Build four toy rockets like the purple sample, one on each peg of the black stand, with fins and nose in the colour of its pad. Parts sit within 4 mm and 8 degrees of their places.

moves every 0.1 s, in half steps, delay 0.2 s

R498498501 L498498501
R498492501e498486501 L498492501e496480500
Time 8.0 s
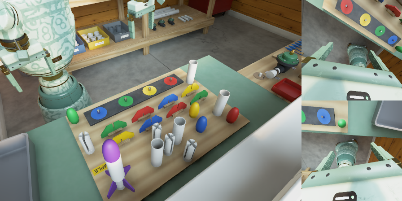C545 R405601371501600499437500422110e340552339 L493588440501600500437500422110e483550510

R498478501e494462506 L498478501e490446507
R498466501499500498500e492444510 L498464501499500498500e485428507
R498466501e493444512 L497464502e486436504
R498476501e497458509 L500476500e491454501
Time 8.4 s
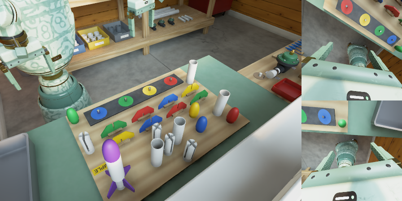C545 R405597371501600499437500422110e340545340 L493584440501600500437500422110e481540511

R500492500501500502500e500480504 Le494476499
R502502499e500496500 L502502499
hold
hold
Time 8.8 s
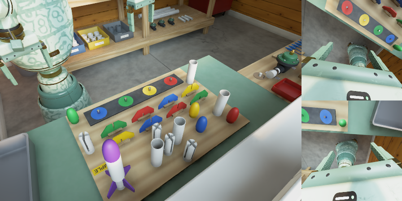C545 R405594371500600500437500422110e339539341 L493581439501600500437500422110e479534511

hold
hold
B502500497
B505501494
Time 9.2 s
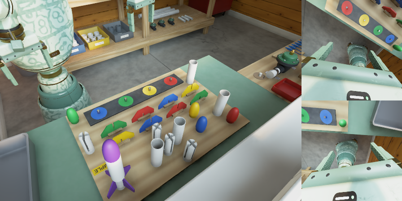C545 R405594371501600499437500422110e339539341 L493581440501600499437500422110e479534511

L500500500 B507502490
B510503486
B513503483
B515504480
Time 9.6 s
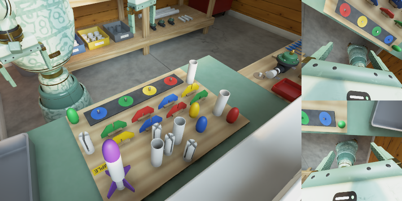C545 R405594368500600499435500424110e338539340 L494581434501600499435500424110e483534506

B517504476
B519505473
B521505471
B522505470
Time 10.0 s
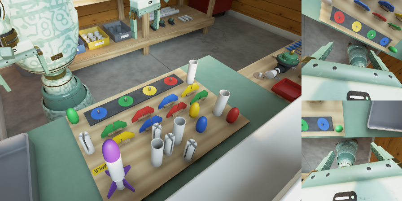C545 R404594361500600499430500429110e335539338 L498581421501600499429500429110e492534493

B523505469
B524506467
B525506466
B525505466
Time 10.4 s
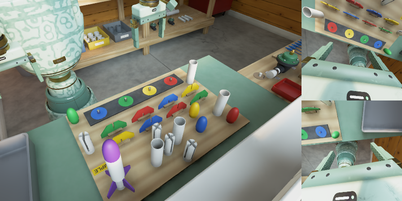C545 R402594352500600499423500436110e331539336 L501581402501600499423500436110e502534474

B524505467
B524506467
B523506468
B522505470
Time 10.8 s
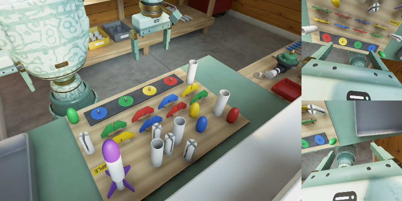C545 R399594342500600499417500444110e327539333 L503581381501600499417500445110e511534454

B520504473
B518504475
B516504477
B514504480
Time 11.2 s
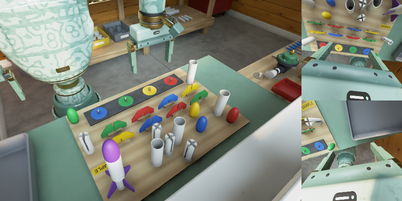C545 R395594334500600499412500452110e323539332 L502581364501600499412500452110e517534436

B512503484
B510502488
B507502491
B503501495
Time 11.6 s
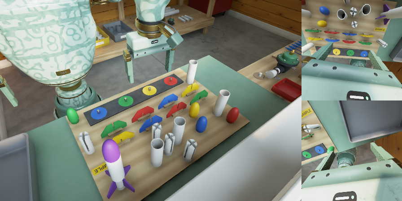C545 R393594330500600499410500456110e321539331 L502581354501600499410500457110e520534425

hold
hold
hold
hold
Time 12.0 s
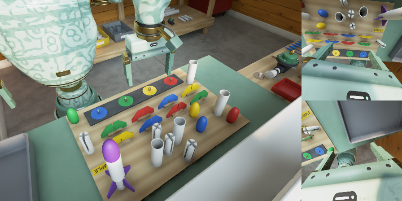C545 R393594329500600499410500457110e320539331 L501581353501600499410500457110e520534423

R494500487 L504516495500502500460
R484498472 L506534491500504500460
R478498459 L509554485500504500460
R477500453 L516570480500506500479
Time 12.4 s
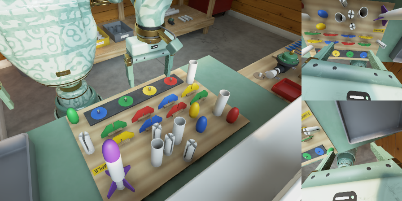C545 R391594326500600499410500457110e319539331 L502585352501600499409500459072e520536422

R477500450 L520588475500508500500
R477500453 L522596471500510500500
R478500459 L520592475500508500500
R484498468 L516580480500506500500
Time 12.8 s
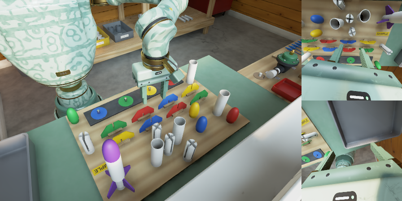C545 R386594316500600500410500457110e315539333 L506603346500600500407500464051e519547418

R491498482 L511560488
L506542494499502498500
L501522497
hold
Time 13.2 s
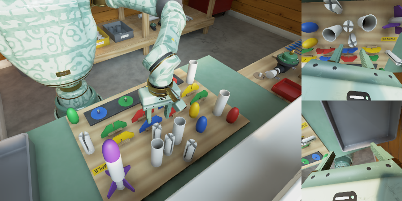C545 R383594311500600499410500457110e314539333 L508618343500600500406500467051e517556414

hold
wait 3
L499498503
R499498503
hold
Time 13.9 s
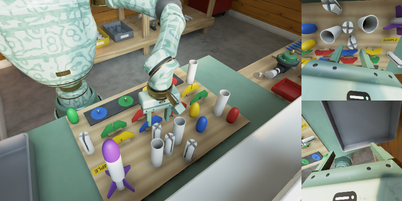C545 R383594311500600499410500457110e314539333 L508619343500600500406500467051e517556414

hold
hold
L499522498
L497546499500502500500
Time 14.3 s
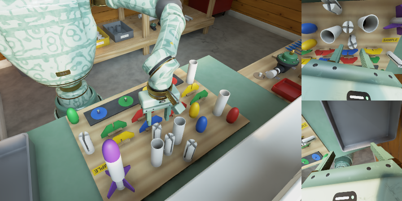C545 R383594311500600499410500457110e314539333 L508619343500600500406500467051e518556414

L497560499
L497564499
L498554501
L501540502
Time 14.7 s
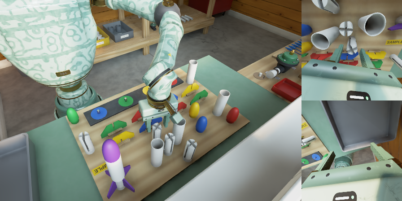C545 R384594311500600499410500457110e314539333 L508631342500600500405500468051e516563413

L501520502
hold
hold
hold
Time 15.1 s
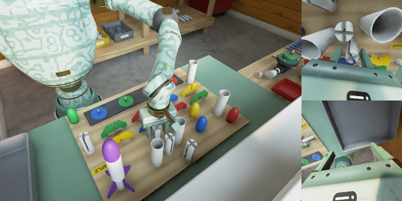C545 R383594311500600499410500457110e314539333 L508636342500600500405500468051e515566413

L500498500500500500460
L500500500500500500460
L498500501500500500460
L498498501500500500490
L500494500500500500490
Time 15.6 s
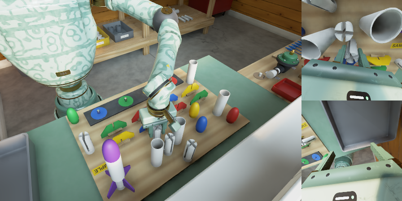C545 R383594311500600499410500457110e314539333 L508636342500600500405500468033e515566413

L500482500500500500490
L500474500
R498498501 L499470503
L499474503
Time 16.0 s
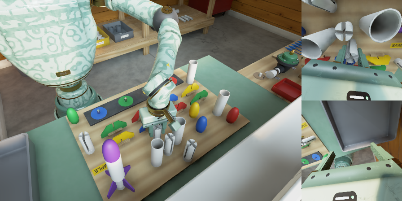C545 R384594311500600499410500457110e314539333 L508634342500600500405500468033e516564413

L500486500
hold
hold
hold
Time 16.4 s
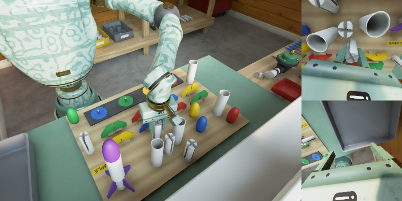C545 R383594311500600499410500457110e314539333 L508630342500600500405500468033e516563413

L497480502
L492460505
L477446512500504500500
L458442523501508502500
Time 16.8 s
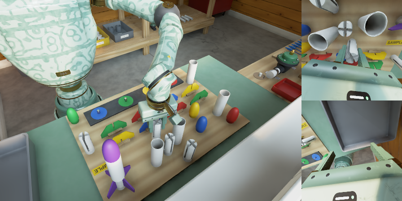C545 R383594311500600499410500457110e314539333 L507626343500600500405500468033e517560414

L441440531501512502500
L429446537501514502500
L418466543501514502500
L409486547501516502500
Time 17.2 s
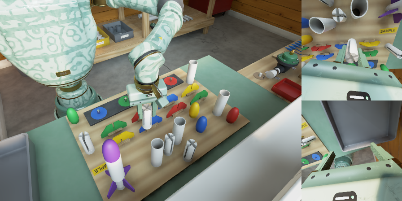C545 R383594311500600499410500457110e314539333 L495614349500600500403500476033e519553417

L401498553501518502500
L393502555501520502500
L389510557501520502500
L391518556501520502500
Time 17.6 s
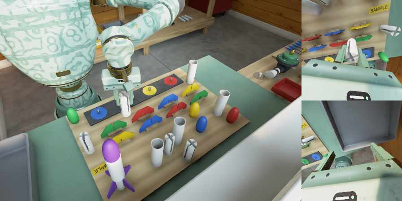C545 R383594311500600499410500457110e314539333 L474612360500600500401500489033e519551417

L401522553501518502500
L413522547500516500500
L433518536500512500500
L454512525501508502500
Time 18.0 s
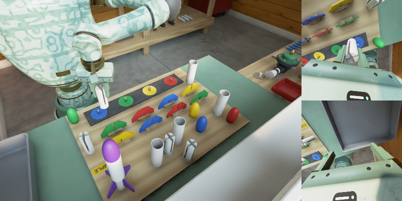C545 R383594311500600499410500457110e314539333 L453617372500600500400500503033e514552410

L475506514
hold
hold
L500498500
